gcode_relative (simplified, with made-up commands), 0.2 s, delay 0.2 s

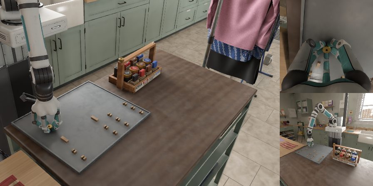R 488 -211 904, 0 0 -100, 58 81 0, 23, tips 0 -18 147, 17 -6 147, 12 16 147, -11 16 147, -17 -5 147. Base. Camera 1215 -725 1683, -43 70 -57, 82 57 9

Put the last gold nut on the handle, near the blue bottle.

G91 G1 X0.7 Y26.8 Z37.7 A-0.1 B0.4 C5.8 S5.6
